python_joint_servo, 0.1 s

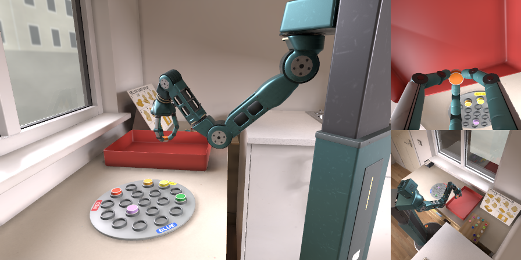R joints -43 39 105 -29 -110 -155, 463 287 937, 0 -1 -100, -100 1 0, 24, tips 0 -21 152, 19 11 152, -17 10 152. Torso joints 584. Base. Camera -394 735 1239, 79 -55 -27, -58 -82 -1
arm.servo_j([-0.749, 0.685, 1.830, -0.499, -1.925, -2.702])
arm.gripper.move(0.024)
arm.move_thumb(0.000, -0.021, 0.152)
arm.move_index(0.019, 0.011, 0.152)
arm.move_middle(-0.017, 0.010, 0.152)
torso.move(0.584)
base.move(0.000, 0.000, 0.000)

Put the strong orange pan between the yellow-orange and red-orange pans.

arm.servo_j([-0.858, 0.698, 1.806, -0.458, -1.902, -2.715])
arm.gripper.move(0.010)
arm.move_thumb(0.000, -0.010, 0.148)
arm.move_index(0.005, 0.003, 0.146)
arm.move_middle(-0.004, 0.003, 0.146)
